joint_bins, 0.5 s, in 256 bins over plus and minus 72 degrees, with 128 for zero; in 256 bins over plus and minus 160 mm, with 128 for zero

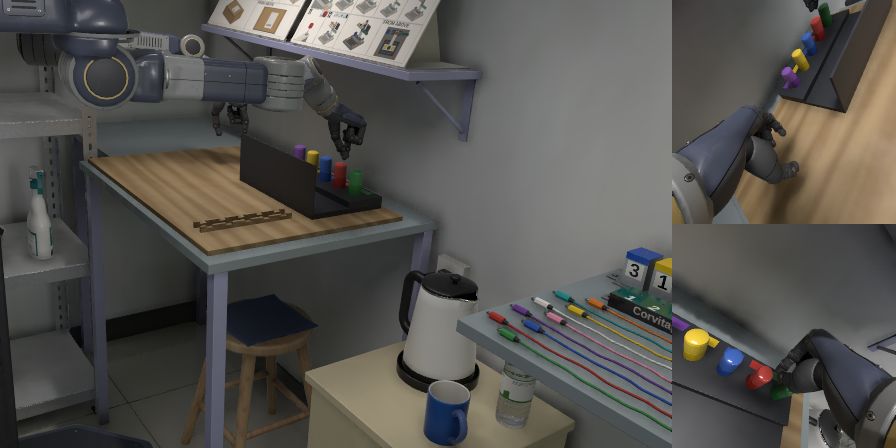R joints 1 87 -93 49 52 -57 58, 705 29 969, 14 1 -99, 99 5 14, 0, tips 11 42 123, 18 50 125, 7 45 63, -10 42 56, -22 41 51. L joints 69 87 -95 76 107 -51 -31, 556 375 949, 0 0 -100, -87 50 0, 29, tips 15 -16 124, 15 -78 126, 6 -43 74, -10 -40 66, -21 -39 59. Torso joints 577. Base. Camera -172 -1325 1368, 51 79 -34, 85 -51 8

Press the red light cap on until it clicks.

123 124 128 123 124 131 130 1 128 125 129 128 131 129 128 127 132 128 127 132 128 127 131 128 128 128 128 128 128 128 79 128 128 128 128 128 128 128 128 128 128 128 128 128 128 128 128 128 128 128
